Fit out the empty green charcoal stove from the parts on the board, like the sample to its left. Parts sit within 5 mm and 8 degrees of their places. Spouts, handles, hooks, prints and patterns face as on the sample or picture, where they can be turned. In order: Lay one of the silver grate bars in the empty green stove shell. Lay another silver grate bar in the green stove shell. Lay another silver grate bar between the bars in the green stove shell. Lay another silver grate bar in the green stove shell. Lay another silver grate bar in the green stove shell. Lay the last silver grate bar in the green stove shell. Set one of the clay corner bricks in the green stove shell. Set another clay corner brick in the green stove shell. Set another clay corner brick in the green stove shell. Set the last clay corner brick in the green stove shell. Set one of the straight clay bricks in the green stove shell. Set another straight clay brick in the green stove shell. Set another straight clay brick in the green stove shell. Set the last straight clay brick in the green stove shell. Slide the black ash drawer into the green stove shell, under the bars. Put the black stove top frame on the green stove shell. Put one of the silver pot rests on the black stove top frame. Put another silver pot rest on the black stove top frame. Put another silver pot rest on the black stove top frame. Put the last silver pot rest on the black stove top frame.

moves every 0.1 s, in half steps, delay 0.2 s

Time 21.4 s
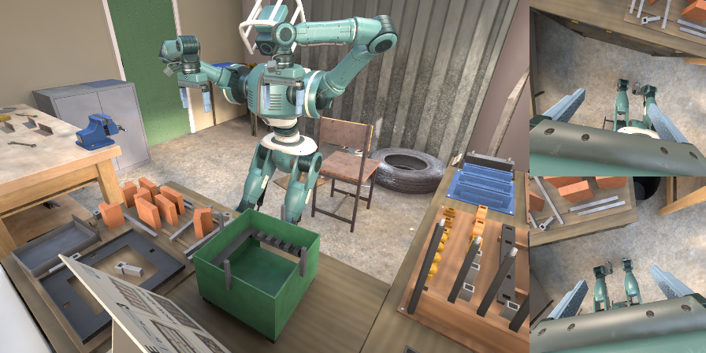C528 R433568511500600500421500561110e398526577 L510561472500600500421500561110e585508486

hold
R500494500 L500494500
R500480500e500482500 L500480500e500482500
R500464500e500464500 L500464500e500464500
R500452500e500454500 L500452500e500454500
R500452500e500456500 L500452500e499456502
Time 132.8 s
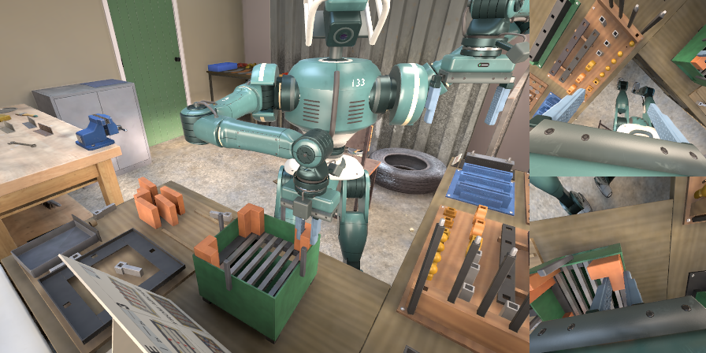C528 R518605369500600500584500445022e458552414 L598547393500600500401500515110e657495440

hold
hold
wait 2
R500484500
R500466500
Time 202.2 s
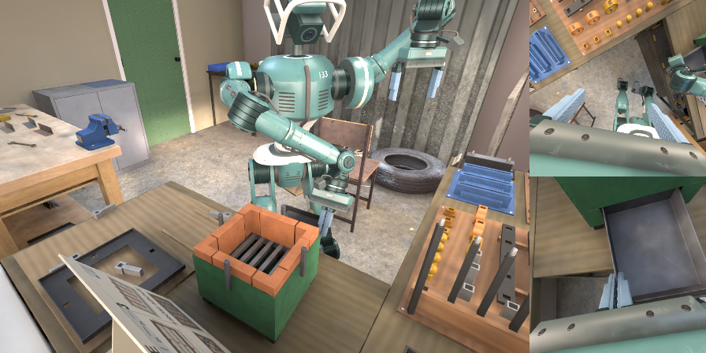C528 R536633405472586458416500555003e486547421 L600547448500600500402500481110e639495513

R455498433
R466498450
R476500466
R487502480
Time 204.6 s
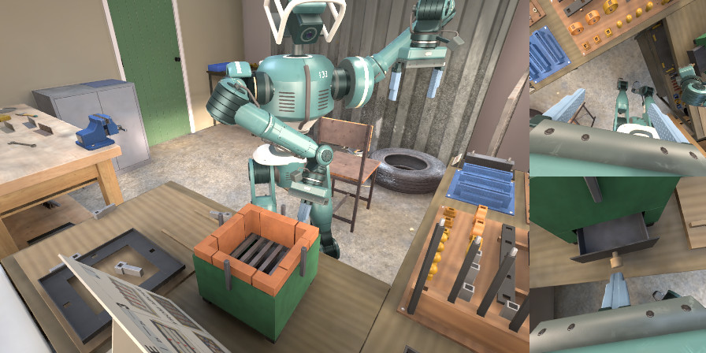C528 R520631410472586457417501555000e474542420 L599547448500600500402500481110e639495513

R473500460
R469498449
R472498453
R477500464
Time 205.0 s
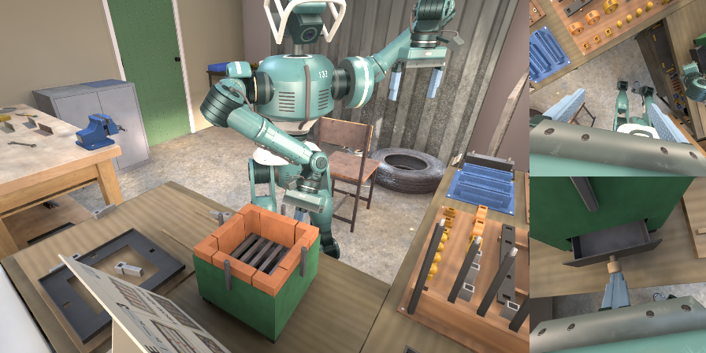C528 R517633405472586457417501555000e471543420 L600547448500600500402500481110e639495513

R486500480
R491500487
hold
R497500496
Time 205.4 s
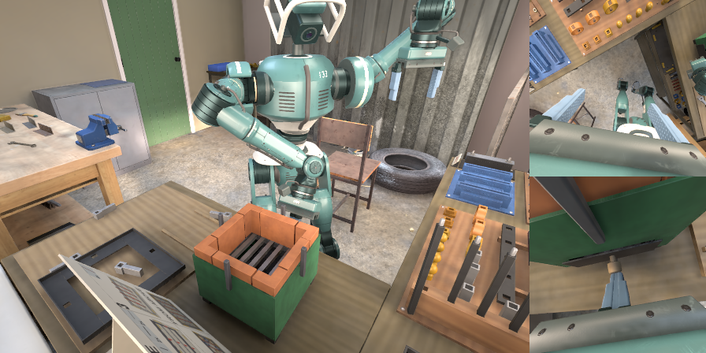C528 R512633398472586458417501555000e466542420 L600547448500600500402500481110e639495513

hold
hold
R498488499
R498472499
R501448498
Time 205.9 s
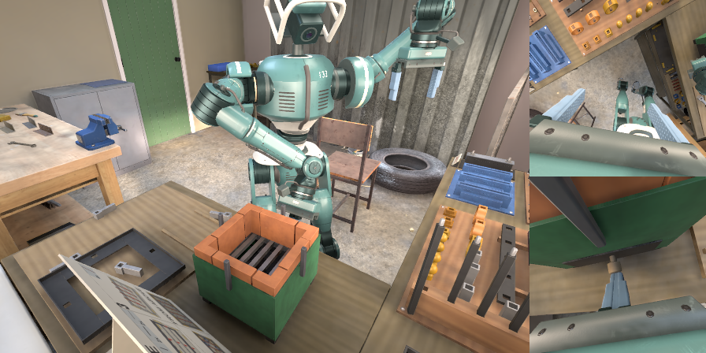C528 R511633397472586457417500555000e465542420 L600547448500600500402500481110e639495513

R501426498
R500410500
R500402500
R500398500
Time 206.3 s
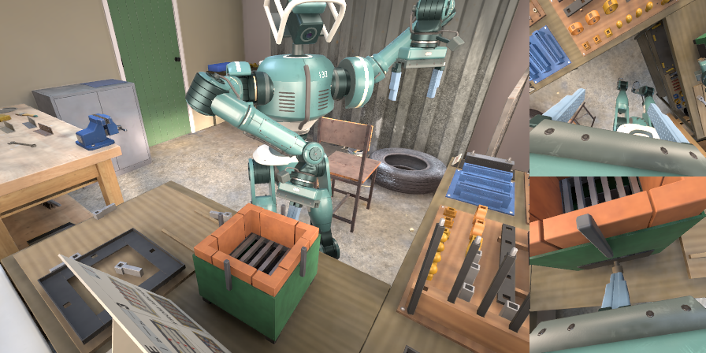C528 R511623397472586457417501555000e462536421 L599547448500600500402500481110e639495513

R500402500e483442521
R500416500
R500428500
R500446500
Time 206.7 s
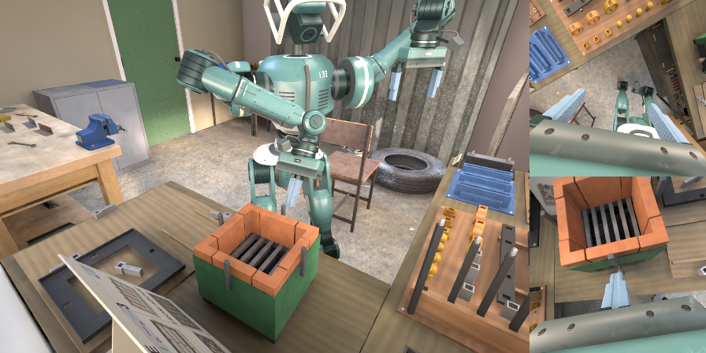C528 R511602397473586457417501555000e458524425 L599547448500600500402500481110e639495513

R501462498
R501478498
R500488500500500500518
R500496500
